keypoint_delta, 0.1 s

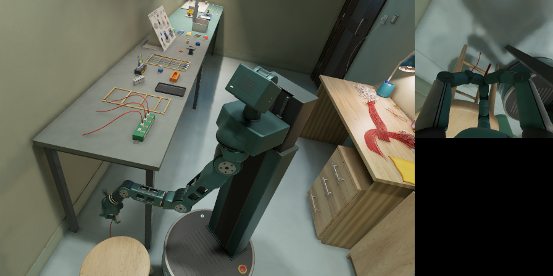R -284 1175 721, 0 100 0, 99 0 17, 2, tips 0 -9 137, 9 5 137, -8 5 137. Base. Camera 1620, 10 62 78, 99 -16 0

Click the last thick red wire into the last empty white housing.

R500491500504500501495500499t500506496i493495495m508495494 B500500500
